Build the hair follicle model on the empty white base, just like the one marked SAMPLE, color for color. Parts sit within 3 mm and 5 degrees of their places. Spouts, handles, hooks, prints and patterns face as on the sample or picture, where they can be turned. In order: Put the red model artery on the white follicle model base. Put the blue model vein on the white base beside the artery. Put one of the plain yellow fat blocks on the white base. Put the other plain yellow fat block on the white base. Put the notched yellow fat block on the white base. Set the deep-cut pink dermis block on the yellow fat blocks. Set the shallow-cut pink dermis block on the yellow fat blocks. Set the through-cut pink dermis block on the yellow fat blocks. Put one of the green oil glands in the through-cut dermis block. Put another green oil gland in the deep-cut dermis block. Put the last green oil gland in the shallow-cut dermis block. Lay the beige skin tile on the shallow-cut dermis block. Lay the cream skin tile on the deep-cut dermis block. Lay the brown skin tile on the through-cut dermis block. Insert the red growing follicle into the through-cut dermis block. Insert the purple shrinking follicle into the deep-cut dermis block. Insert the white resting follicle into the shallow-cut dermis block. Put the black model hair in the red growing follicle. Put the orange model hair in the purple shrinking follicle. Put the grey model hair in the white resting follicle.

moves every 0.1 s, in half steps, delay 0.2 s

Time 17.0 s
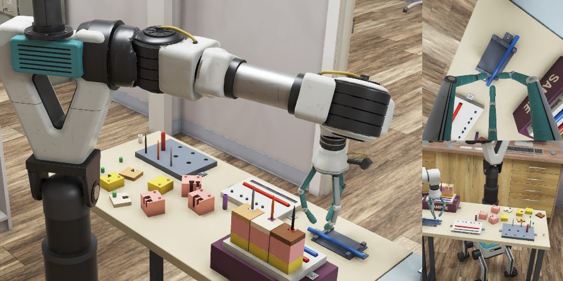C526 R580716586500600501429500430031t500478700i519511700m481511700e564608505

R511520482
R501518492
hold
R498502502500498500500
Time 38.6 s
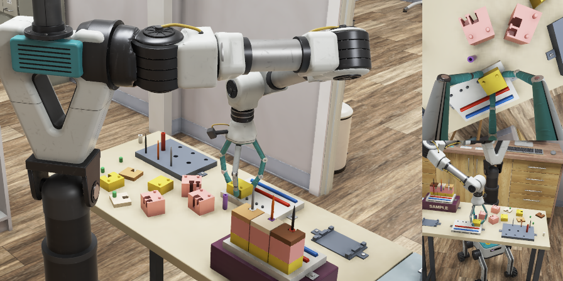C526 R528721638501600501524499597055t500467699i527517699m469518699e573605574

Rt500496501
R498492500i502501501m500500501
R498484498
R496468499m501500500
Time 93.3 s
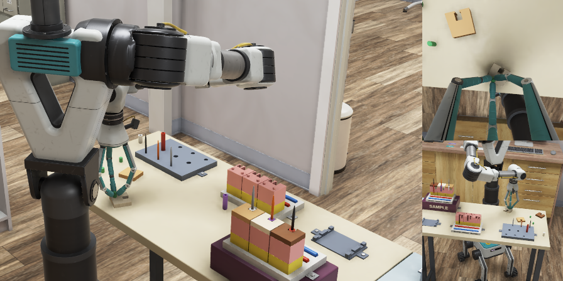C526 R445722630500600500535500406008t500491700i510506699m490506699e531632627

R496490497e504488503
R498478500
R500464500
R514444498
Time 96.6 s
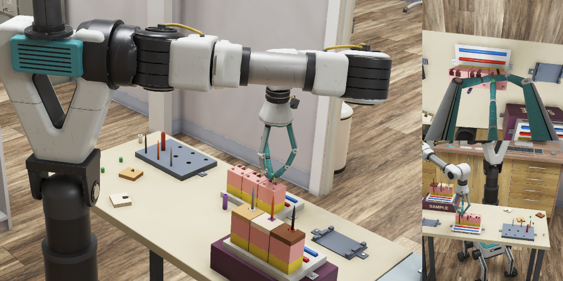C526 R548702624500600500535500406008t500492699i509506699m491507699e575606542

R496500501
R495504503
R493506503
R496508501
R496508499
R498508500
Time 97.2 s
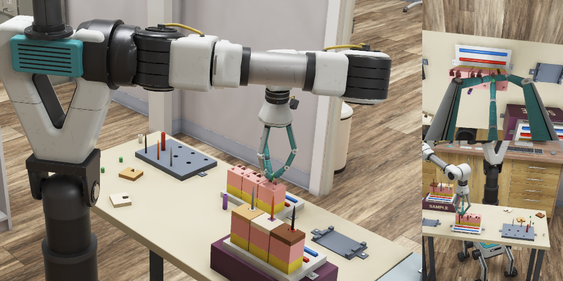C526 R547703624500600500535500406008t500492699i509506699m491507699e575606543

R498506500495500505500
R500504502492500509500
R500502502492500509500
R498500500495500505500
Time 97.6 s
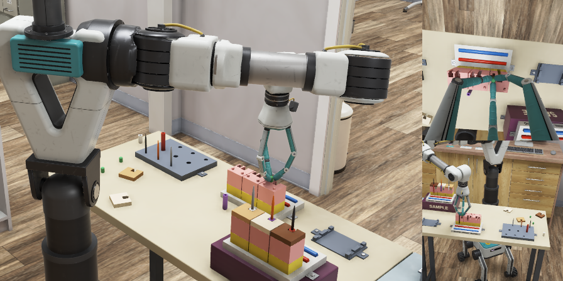C526 R547704624500600500535500406008t500492699i509506699m491507699e575606544

hold
hold
hold
hold
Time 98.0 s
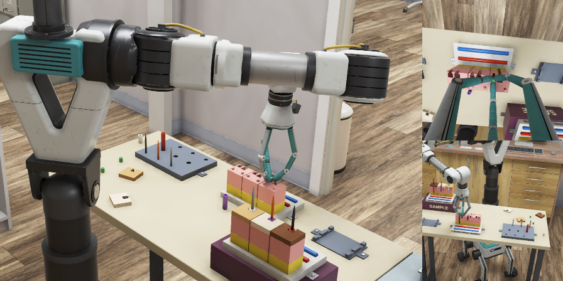C526 R547705624496600496535498406008t500492699i509506699m491507699e575607546

Rt500503499
Rt500501500i497499499m503499499
R498496500t500499500i501500500m499500500
Ri501501500m499501500
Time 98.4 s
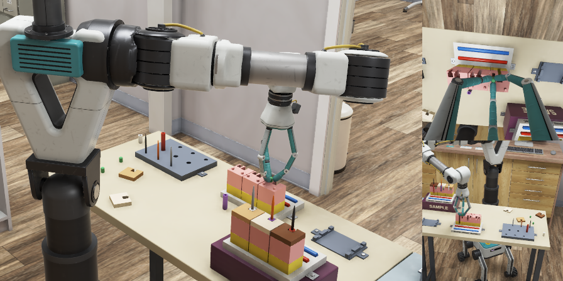C526 R547705624495600496535498406008t500492699i509507699m491507699e575607546

Rt500499500i501501500m499501500
Rt500498500i502501500m498501500
Rt500496500i503502500m497502500
Rt500494500i503501500m497501500
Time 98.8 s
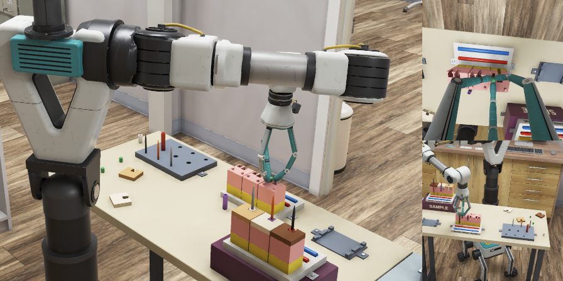C526 R547705625495600496535498406012t500490699i511508699m489508700e575607546

hold
Rm499499500
Rt500499500
R492492501
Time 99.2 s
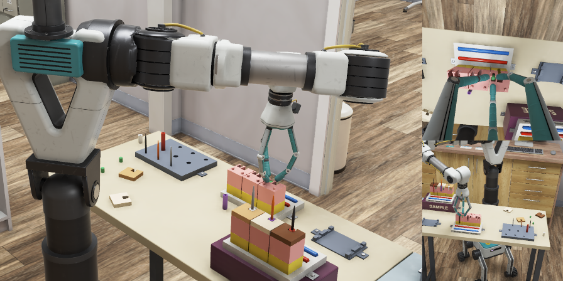C526 R547705625495600496535498406020t500484699i514509700m486508700e575607546

R481482507
R460474520
R433470535
R406476553500500498500e501502579
R381484569e493506614
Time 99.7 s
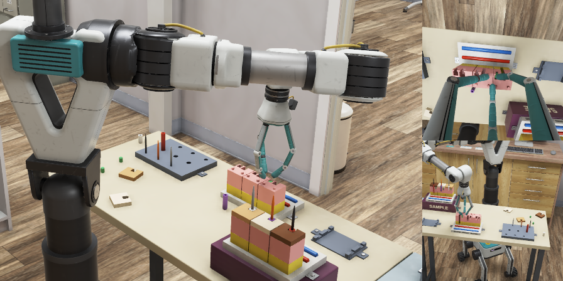C526 R542702627495600496534498406020t500484699i514509700m486508700e575607550

R365492579503500496500e486506633
R354496583e476512644
R352498583e465512646
R352496583502500498500e453514648
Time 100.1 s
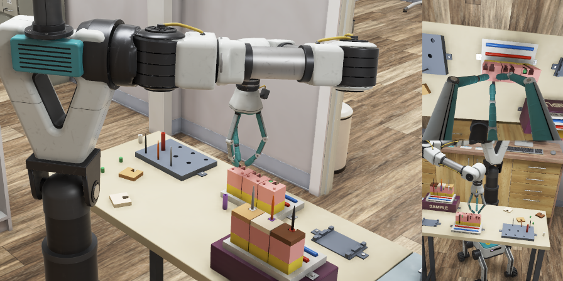C526 R525700638497600496534498406020t500484699i514509700m486508700e574608565

R354498583t500497500i502501500m498501500e441514646
R354498583e432512641
R354498583502500498500
R352498583
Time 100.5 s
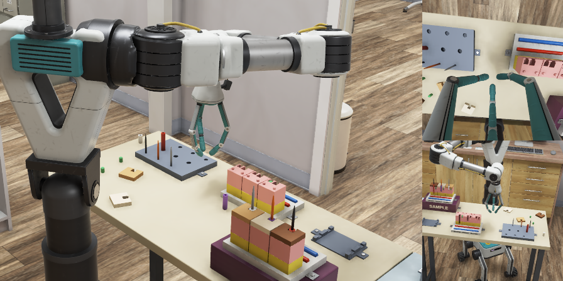C526 R501700652498600497535498406023t500482699i515509700m485509700e567610591

R352498583504500499500
R352500583
R354506583504500499500
R354520583e374520599
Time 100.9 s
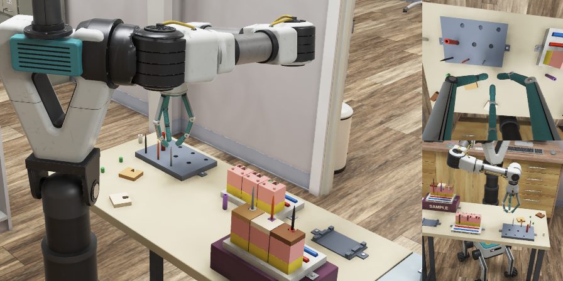C526 R478700666499600498534498406025t500481699i516510700m484509700e551612615

R361542578504500499500e372526586
R375564570
R399580556
R426582540
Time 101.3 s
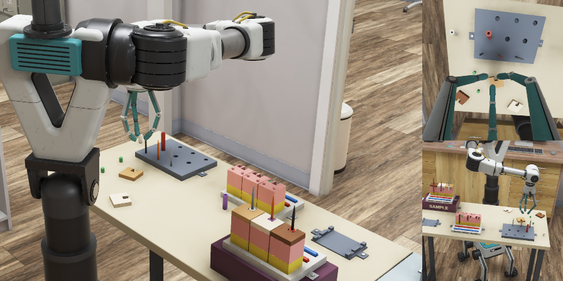C526 R454705680500600499534499406025t500481699i516510700m484509700e530615632

R455572525
R478552510
R491532503
hold
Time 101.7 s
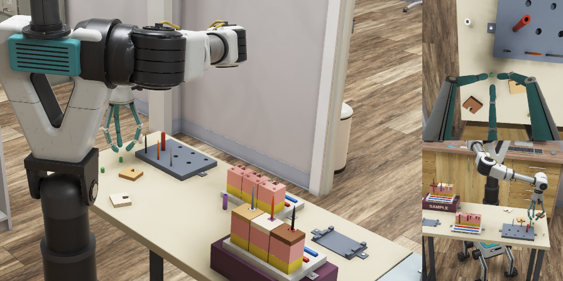C526 R442718687500600499534499406025t500481699i516510700m484509700e515623639

hold
hold
hold
R498504498
R498510498500500498500
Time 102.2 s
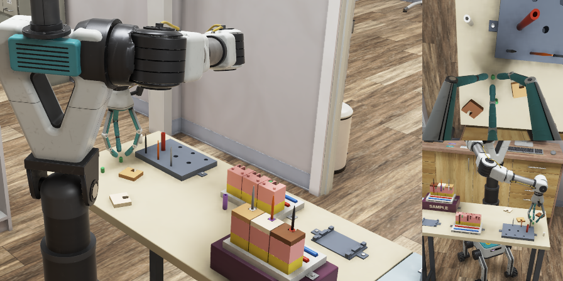C526 R442721687500600500534500406025t500481699i516510700m484509700e513625639

R498516498
R496516497
R496514497
R496510497t500502500i498498500m503499500
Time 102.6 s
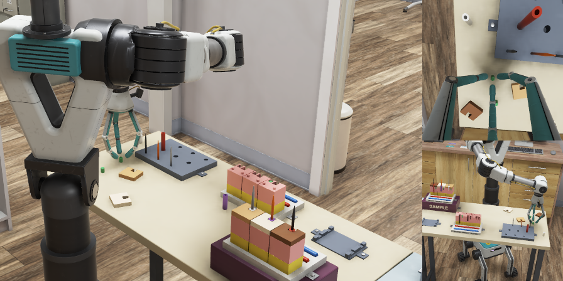C526 R442723687500600500534500406025t500481699i516510700m484509700e513626639

Rt500505500i496497500m505497500
R498502500i496497500
Rt500505500i495497500m505497500
Rt500505500i495498500m505497500
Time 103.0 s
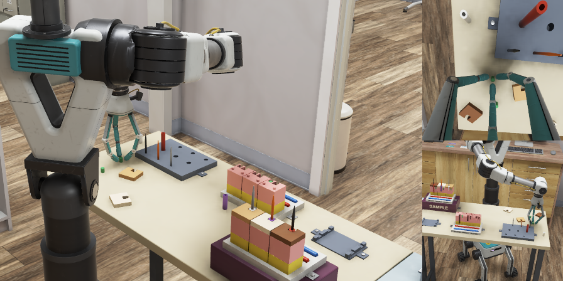C526 R442725687500600500534500406016t500485699i513507700m488507700e512627639

Rt500505500i495498500m505497500
R498498498t500505500i499500500m501500500
Rt500503499i495497498m505497498
Rt500503498i493496497m507496497
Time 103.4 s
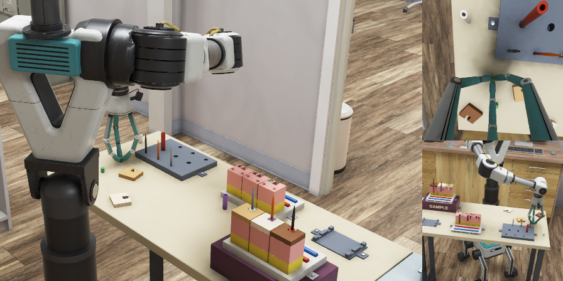C526 R442725687500600500534500406009t500489700i510506700m491505700e512627639

hold
Ri494496498
Rm506497498
hold
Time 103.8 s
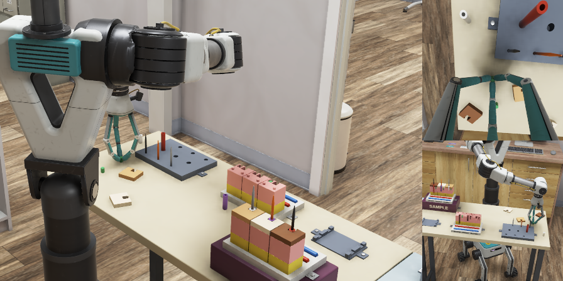C526 R442725687500600500534500406008t500489699i509505700m491505700e512627639

R498496498
R498490498
R503478496
R510462491
R530444481
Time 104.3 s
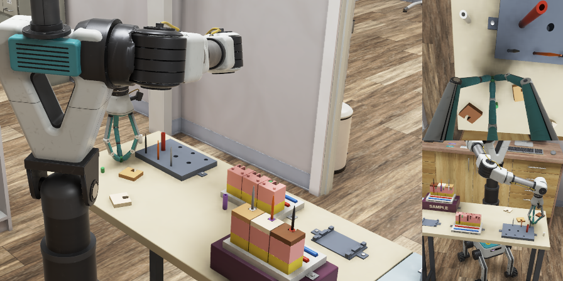C526 R442725687500600500534500406008t500489699i509505700m491505700e512627639

R554426467
R586414449
R614408434
R633414421
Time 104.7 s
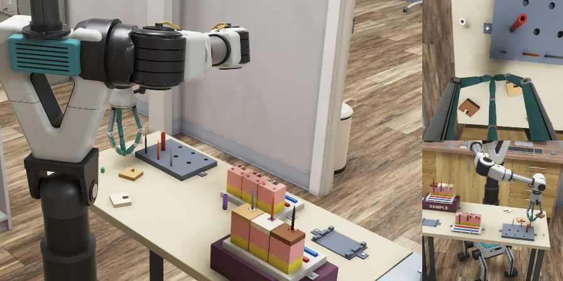C526 R448715684500600501534500406008t500489699i509505700m491505700e523620636

R644424415
R644442413
R644460415e624468377
R644476415e611474371
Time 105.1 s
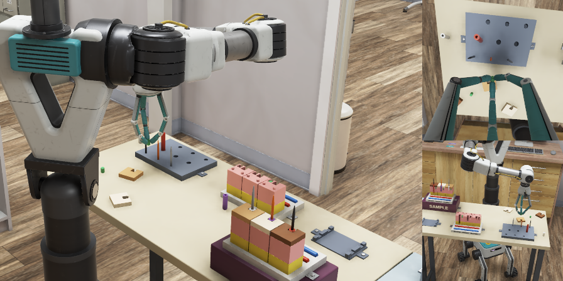C526 R470702672500600501534501406008t500489699i509505700m491505700e546613621

R644486415e600480363
R644494415e589486355
R644496415i494498497
R646498415
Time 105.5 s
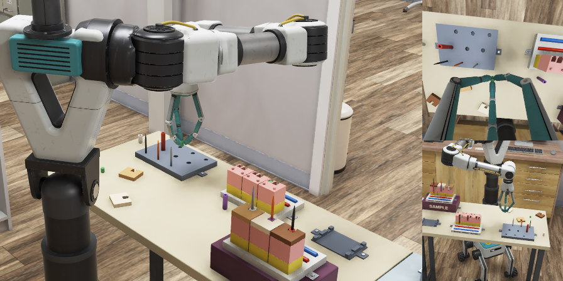C526 R494698658500600501534501406008t500489699i509505700m491505700e563609598

R646498415
R639498418
R626498426
R602502438
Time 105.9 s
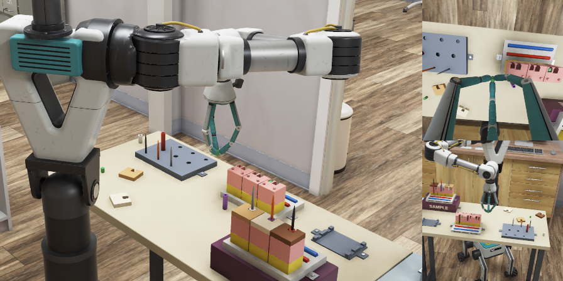C526 R519698644500600501534501406008t500489699i509505699m491505700e573607572

R572508455
R543514473
R520520487
R507518495
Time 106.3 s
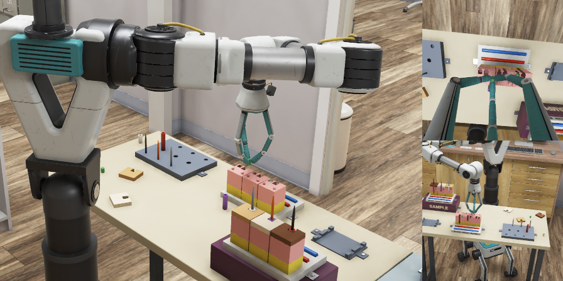C526 R535698635500600500534500406008t500489699i509505699m491505700e575607558

hold
hold
hold
Ri495497498m507498497
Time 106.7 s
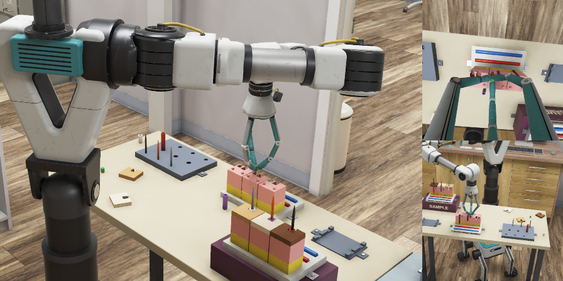C526 R538702633500600500534500406008t500489699i509505699m491505700e575607556

hold
hold
hold
hold
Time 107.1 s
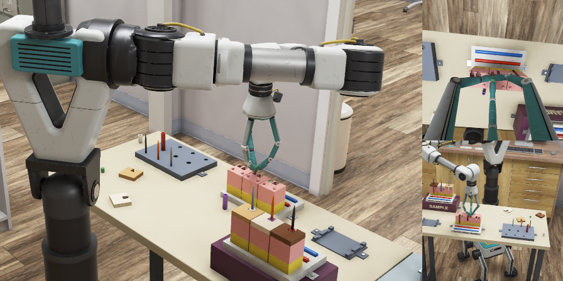C526 R538702633500600500534500406008t500489699i509505699m492505699e575607556

hold
R494502499
R494506499
R494508499
R496508497
R496508497
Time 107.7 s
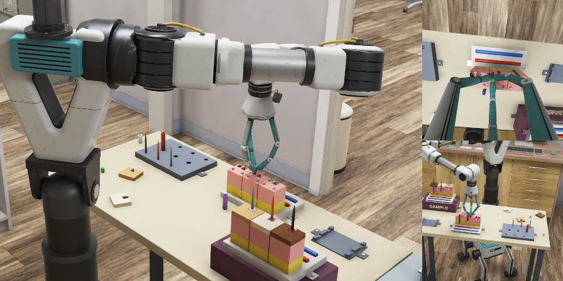C526 R537702633500600500534500406008t500489699i510505699m492505699e575607556

R498508498500500502500
R500506500495500505500
R500506502492500509500i494498498m505497498
R500502502492500509500
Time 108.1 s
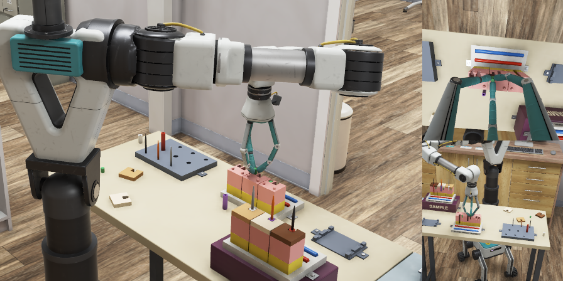C526 R537704633500600500534500406008t500489699i510505699m492505699e575608557

hold
hold
hold
R496496497t500502499i496498499m504498498
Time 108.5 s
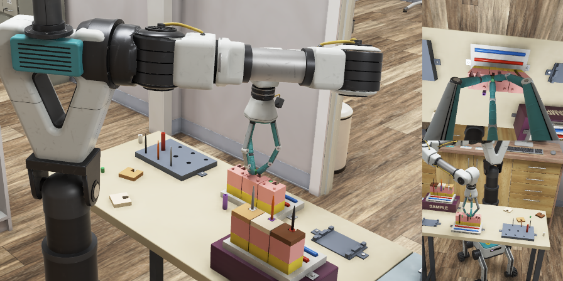C526 R537705634496600496534498406008t500490699i509505699m492505699e575608558

Rt500501500i499499500m501499500
Rt500499500i501500500m499500500
Rt500499500i501501500m499501500
Rt500498500i501501500m498501500
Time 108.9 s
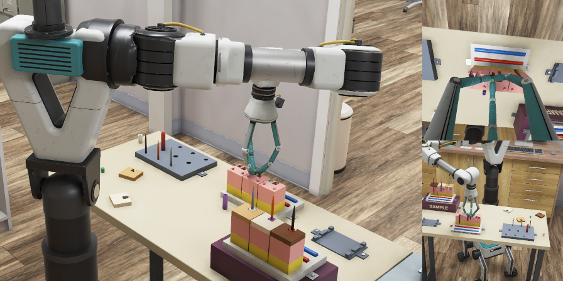C526 R537705634495600496535498406009t500489699i510505699m491505699e575608558

Rt500497500i502502500m498501500
Rm496502500
Rt500498500i502501500m497502500
hold
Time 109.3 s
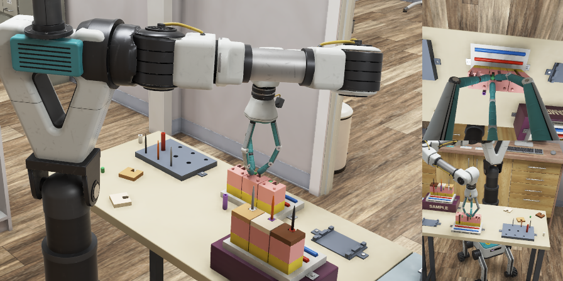C526 R537705633495600496535498406014t500486699i512507699m489506699e575608558

Rt500499500i501501500
R490490500
R479480505
R453472514500500498500
R425472524e495494552
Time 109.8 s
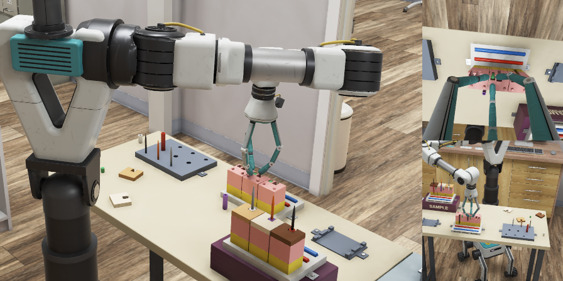C526 R537705633495600496534498406019t500484699i514508699m486508700e575608558

R391478534
R365486544502500498500
R345492551
R337496554502500498500
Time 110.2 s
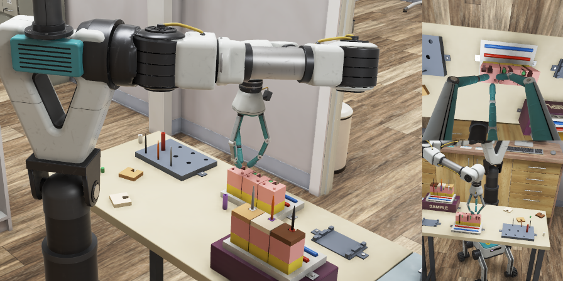C526 R527701637496600496534498406019t500484699i514508699m486508700e574607566

R335498553e443512647
R335498553502500498500e428510648
R335498553t500497500i503501500m497502500e417508644
R335498551502500498500
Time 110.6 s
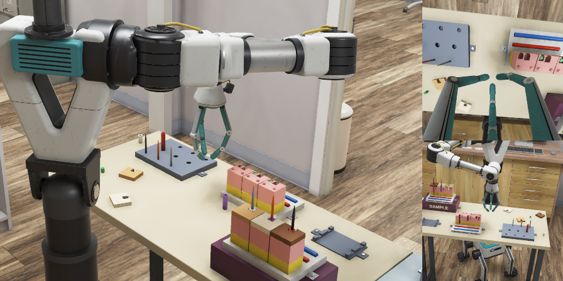C526 R499700647497600497534498406019t500484699i514508699m486508700e564610596

R335498551502500498500i502501500
R335498551
R335506553504500499500
R335518553
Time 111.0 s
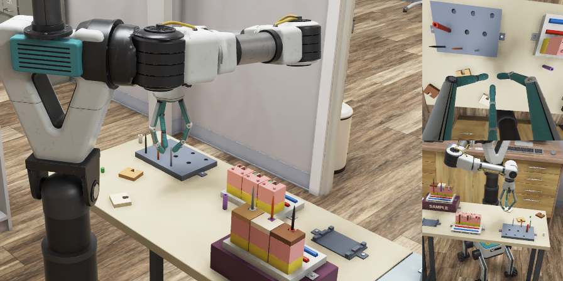C526 R475700655499600498534498406025t500481699i516509699m483510700e552611614

R343540551504500499500
R356562547e368540571
R382578537
R413584526
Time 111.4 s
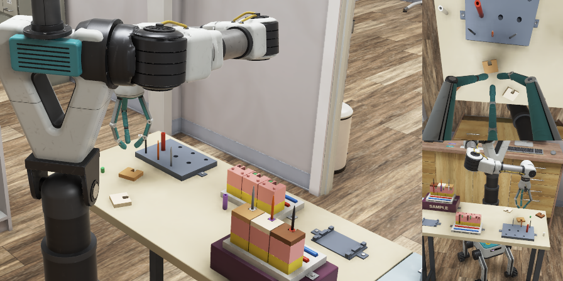C526 R448703664500600499535499406025t500481699i516509699m483510700e529615633

R445574515
R473556506502500500500
R490534500
hold
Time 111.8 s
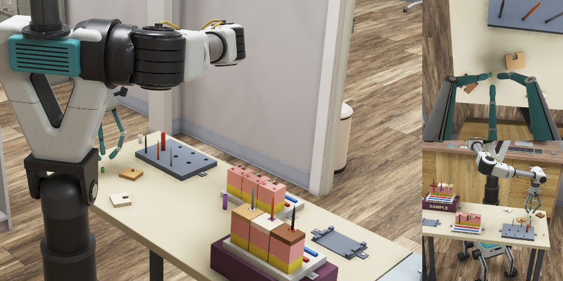C526 R431718670500600499534499406025t500481699i516509699m483510700e511624640

R498504498
hold
hold
R498506500
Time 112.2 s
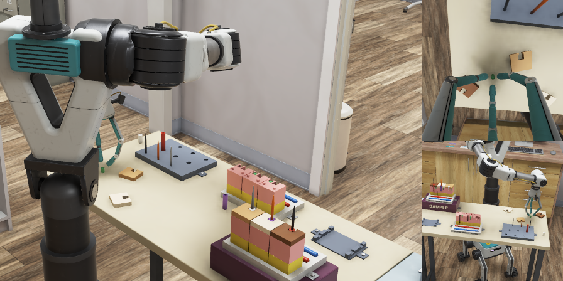C526 R431721670500600500534500406025t500481699i516509699m483510700e511625640

R500512498
R500516498
R498516498
R498512500
R496510499t500502500i498499500m503499500
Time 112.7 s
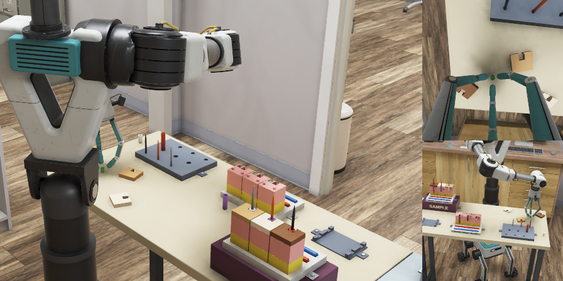C526 R431722670500600500534500406025t500481699i516509699m483510700e511626639

Rt500504500i496498500m504497500
R498504498i496498500m504497500
R498500498t500504500i496498500m504497500
Rt500504500i496497500m505498500
